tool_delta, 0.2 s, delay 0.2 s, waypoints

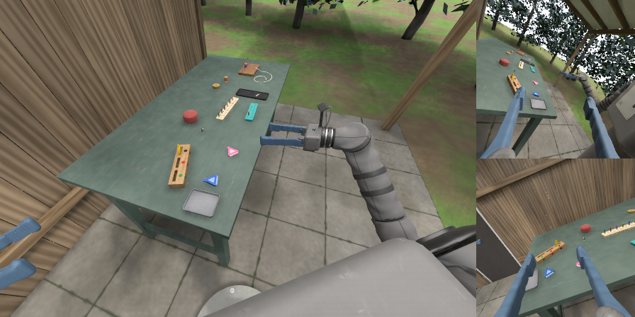R 106 395 475, -91 20 35, 39 19 90, 90. L -377 338 101, 68 7 73, 70 -36 -62, 124. Camera 625, 0 74 67, 100 0 0

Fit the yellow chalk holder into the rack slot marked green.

R490499659517476482478 L500500500
